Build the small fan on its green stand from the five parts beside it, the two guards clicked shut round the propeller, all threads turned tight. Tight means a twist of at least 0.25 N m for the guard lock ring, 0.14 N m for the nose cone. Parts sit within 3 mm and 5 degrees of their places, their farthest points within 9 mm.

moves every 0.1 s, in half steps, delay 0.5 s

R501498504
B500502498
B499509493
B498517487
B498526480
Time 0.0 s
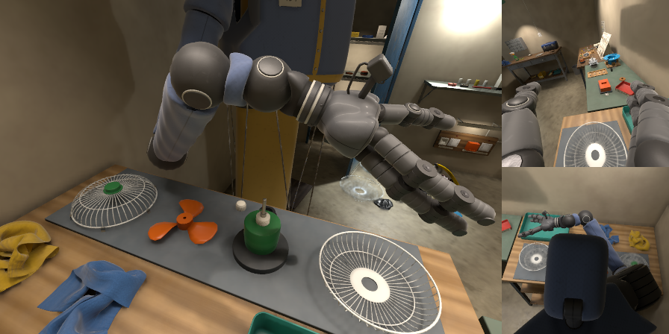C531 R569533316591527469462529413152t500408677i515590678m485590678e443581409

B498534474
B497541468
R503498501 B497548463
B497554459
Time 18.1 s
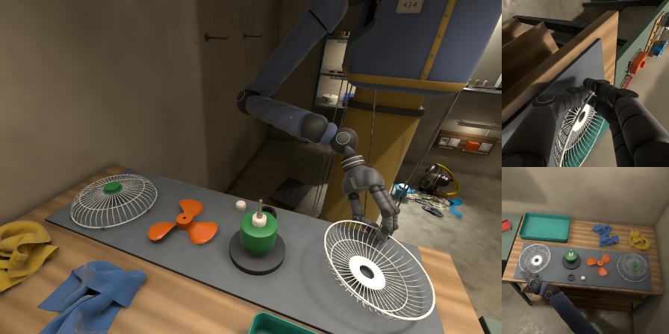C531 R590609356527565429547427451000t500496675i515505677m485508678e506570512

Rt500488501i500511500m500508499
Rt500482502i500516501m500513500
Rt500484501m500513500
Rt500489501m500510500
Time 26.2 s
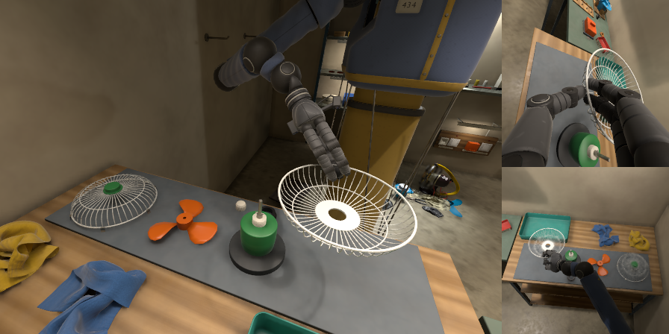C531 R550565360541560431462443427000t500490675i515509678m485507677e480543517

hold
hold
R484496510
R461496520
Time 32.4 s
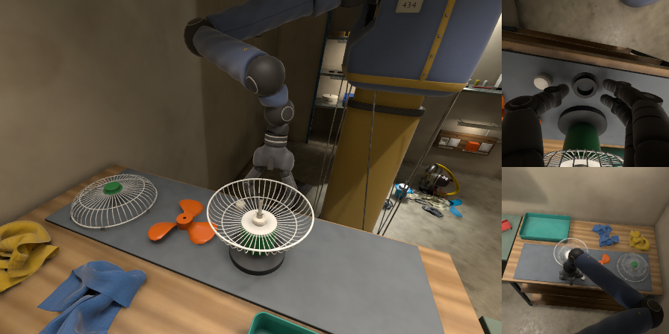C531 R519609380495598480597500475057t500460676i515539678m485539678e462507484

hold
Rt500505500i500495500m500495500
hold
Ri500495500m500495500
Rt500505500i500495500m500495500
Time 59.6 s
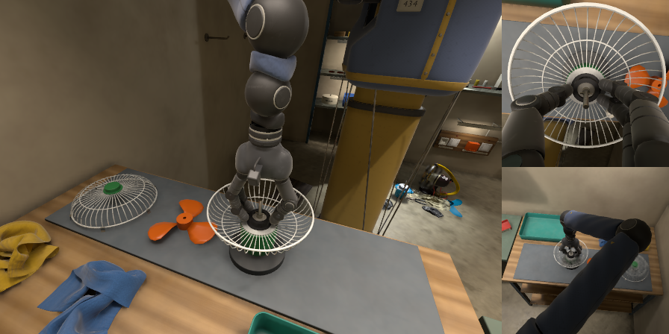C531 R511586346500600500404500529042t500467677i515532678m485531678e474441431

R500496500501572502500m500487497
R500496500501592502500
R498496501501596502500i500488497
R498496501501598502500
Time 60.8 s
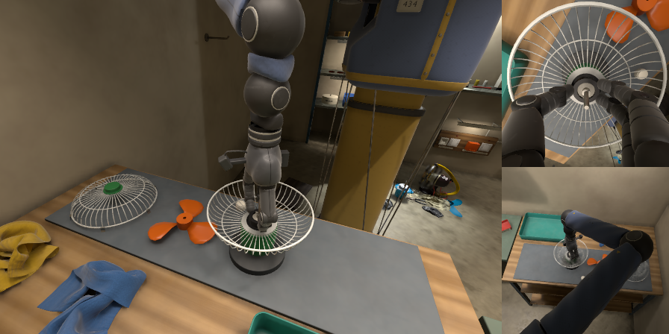C531 R511586346500600500500500600039t500469676i515530678m485530678e470454436

R500496506503598501500
R502496506501598502500e498520505
R502496506501598502500
R502496506503598501500
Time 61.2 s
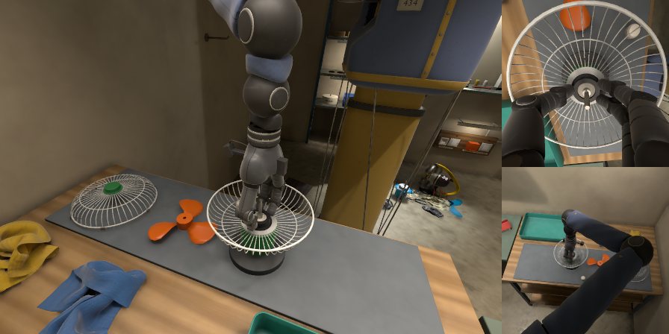C531 R510586346500600499567500574039t500469676i515530678m485530678e468459438

R504496505502596499500
R504496505502596499500e498522507
R504496505501598502500
R505496502501598502500e499520504
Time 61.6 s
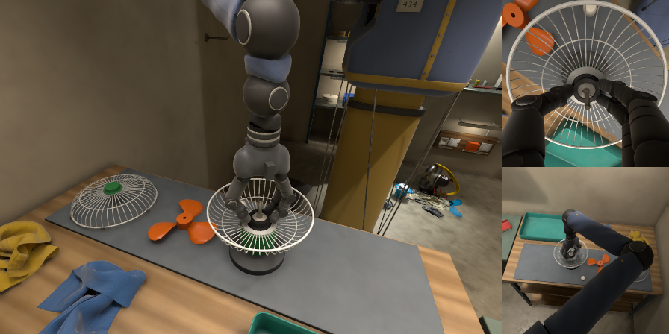C531 R510586347500600499600500509039t500469676i515530678m485531678e468463440

R505496502502592499500e503486490
R505496502502584499500e506460481
R505496502503572501500
R504496501501562502500e502506495
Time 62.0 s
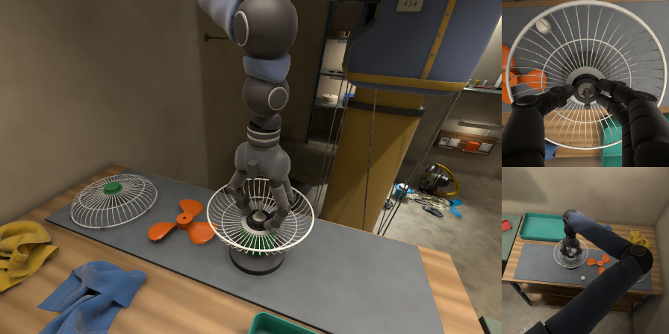C531 R510586347500600500580499440039t500469676i515531678m485531678e467468441

R503496501500548500500
R503496501500534500500
R503496501500528500500
R504496501500528500500
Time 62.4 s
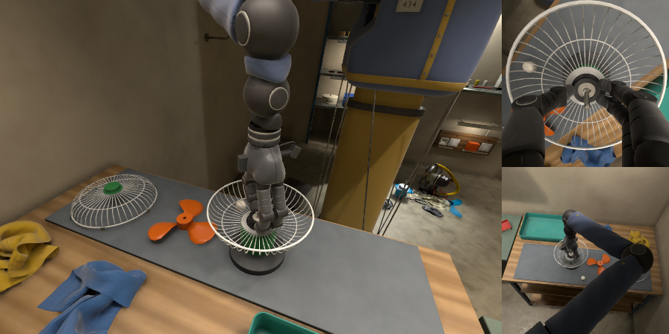C531 R511586347500600500525500403039t500469676i515531678m485531678e468464440

R504496501502530499500
R503496501502528499500
R503496501500494500500
hold
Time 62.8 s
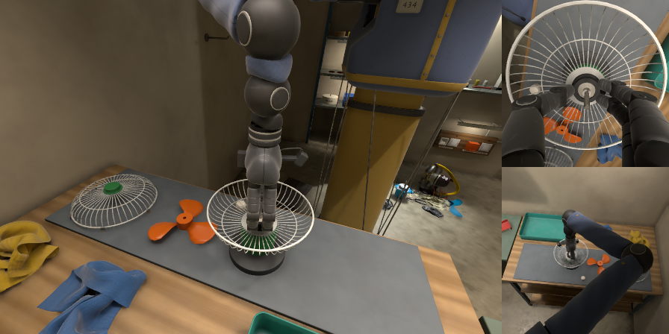C531 R511586347500600500491500400039t500469676i515530678m485531678e467466440

hold
Rt500517495i500486496m500486496
R503496501500500500500
R503496501500502500500
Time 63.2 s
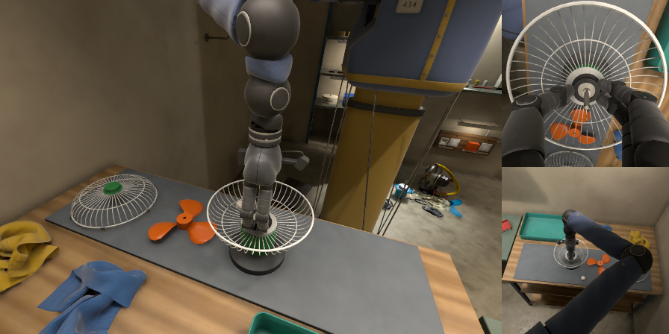C531 R511586347500600500474500403039t500469676i515530678m485531678e467467441

R503496501500510500500e503486490
R504496501500518500500e504476488
R503496501500514500500
hold
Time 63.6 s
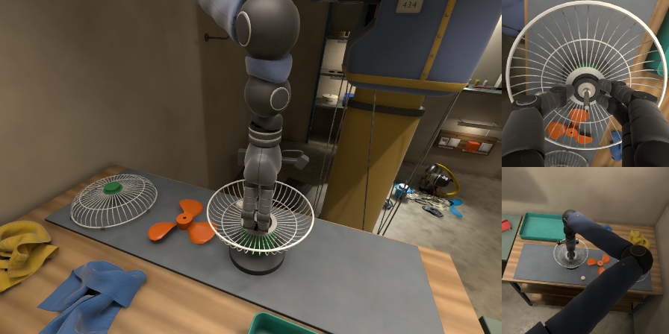C531 R511587347500600500480500402039t500469676i515530678m485530678e467467441

hold
Rt500513496i500490497m500489497
R503496501500504500500t500504499i500497499m500496499
Rt500499500i500501500m500501500
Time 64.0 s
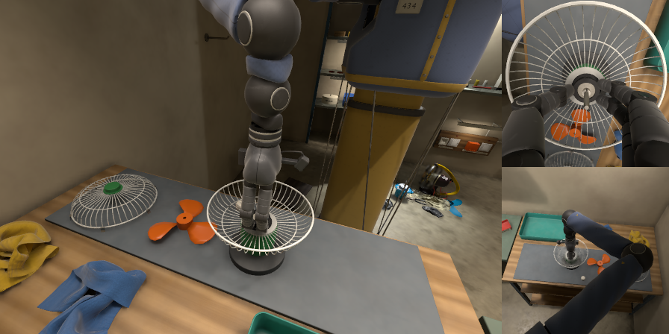C531 R511586347500600500471500404039t500469676i515530678m485530678e468464440

Rt500498500i500502500m500502500
Rt500497500i500503500m500503500
Rt500496500i500504500m500504500
Rt500496500i500505500m500504500
Ri500503500m500502500
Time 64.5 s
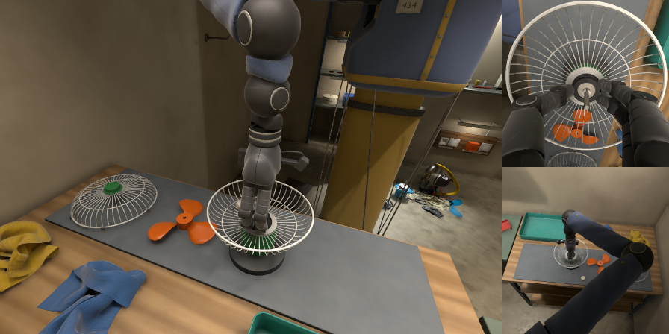C531 R511586347500600500470500404040t500468676i515531678m485531678e468464440

R504494501t500499500i500501500
R504474501
R501450502501496502500e499472503
R487428507501488502500
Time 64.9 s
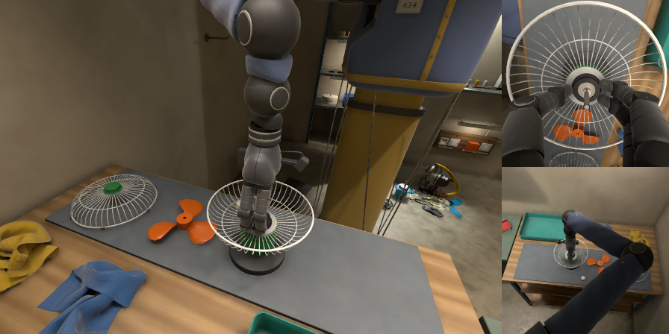C531 R511586347501600500470500405048t500464677i515535678m485535678e468464440

R473424514500476500500t500502500i500497500m500497500e485450529
R447446523500458500500t500504499i500496499m500496499e485440535
R426474531500440500500t500502500i500497500m500498500e483450542
R418492533500434500500t500506499i500495499m500495499e484470544
